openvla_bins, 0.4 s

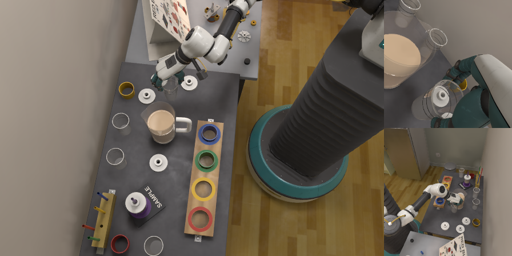R -77 -154 1224, -1 35 94, -96 27 -11, 53, tips 15 12 125, 24 80 125, 7 81 126, -10 42 59, -21 41 54. Base. Camera 1275, 0 -36 -93

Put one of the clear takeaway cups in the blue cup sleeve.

183 162 105 127 126 121 101 128 128 128 128 128 128 128 128 128 128 128 128 128 128 128 128 128 128
